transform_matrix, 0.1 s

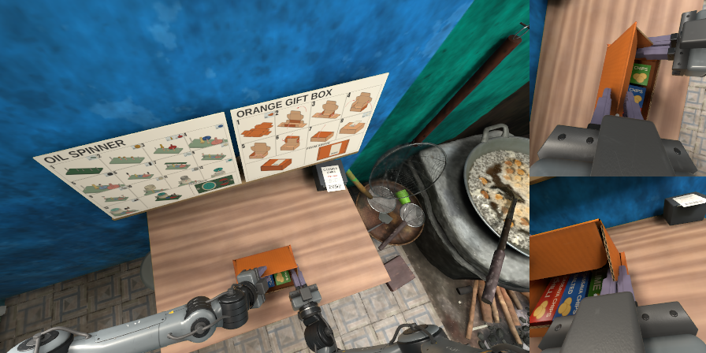R 236 -125 939, 95 8 -29, 7 -100 -4, 6. L 240 -12 1012, 31 -42 -85, -95 -8 -31, 24. Base. Head -12 66. Camera 218 -12 1843, 40 -9 -91, -21 -98 0
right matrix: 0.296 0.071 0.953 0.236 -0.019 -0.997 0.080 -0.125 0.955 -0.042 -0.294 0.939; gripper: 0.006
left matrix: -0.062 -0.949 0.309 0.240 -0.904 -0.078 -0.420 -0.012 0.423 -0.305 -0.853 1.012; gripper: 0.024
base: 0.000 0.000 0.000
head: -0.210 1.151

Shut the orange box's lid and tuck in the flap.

right matrix: 0.297 0.074 0.952 0.235 -0.021 -0.996 0.084 -0.124 0.955 -0.045 -0.294 0.940; gripper: 0.000
left matrix: -0.067 -0.941 0.331 0.242 -0.908 -0.080 -0.412 -0.010 0.415 -0.328 -0.849 1.010; gripper: 0.023
